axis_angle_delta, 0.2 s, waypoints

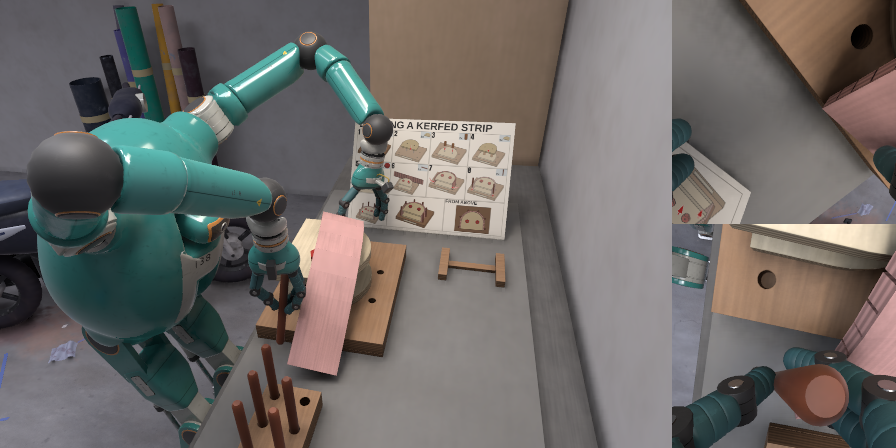R 369 -143 135, -2 7 -100, 97 26 0, 6, tips 0 -13 145, 12 8 147, -12 13 147. L 435 254 92, -18 -11 -98, -65 -73 20, 109, tips 0 63 146, 12 -63 147, -12 -63 147. Base. Camera 675 -774 739, -24 81 -53, 97 25 -6

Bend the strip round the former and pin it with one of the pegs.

right position: -1.9 2.4 0.0; rotation: 0.00 -0.02 -1.00 13.3; gripper: 0.0; thumb: 0.0 0.6 -0.2; index: 0.0 -0.1 -0.1; middle: 0.0 -0.8 -0.3
left position: -3.7 -0.9 -0.3; rotation: 0.06 0.32 0.94 19.3; gripper: 11.6; thumb: 0.0 0.7 -0.2; index: 0.0 0.1 0.0; middle: 0.0 0.0 0.0
base: 0.0 0.0 0.0
